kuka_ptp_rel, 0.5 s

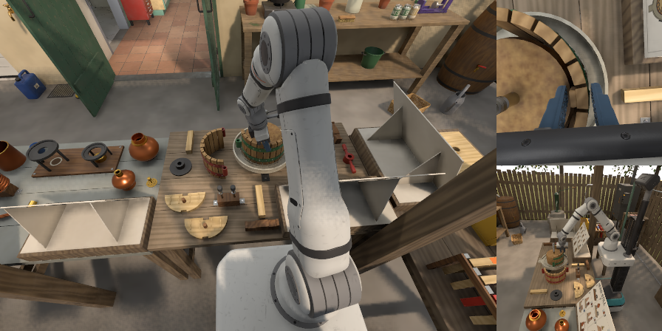R joints -10 36 107 -27 43 -59, 569 20 179, 0 -31 -95, -100 0 0, 28. Torso joints 556. Base. Head -5 53. Camera -3 144 819, 60 -5 -80, -8 -100 0

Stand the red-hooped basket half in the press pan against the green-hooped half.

PTP_REL {A1 -0.82, A2 -2.26, A3 -0.49, A4 1.38, A5 2.62, A6 -1.28}
GRIP(29.1)
